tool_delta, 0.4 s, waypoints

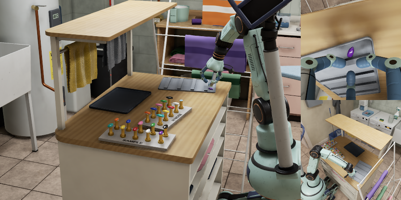R 311 719 2106, -23 97 12, -85 -13 -52, 23, tips 0 -19 133, 17 10 133, -16 10 133. Base. Camera 1600, 0 36 93, 100 0 0

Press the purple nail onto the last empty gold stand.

R503497513501499506501i500500500m500500500
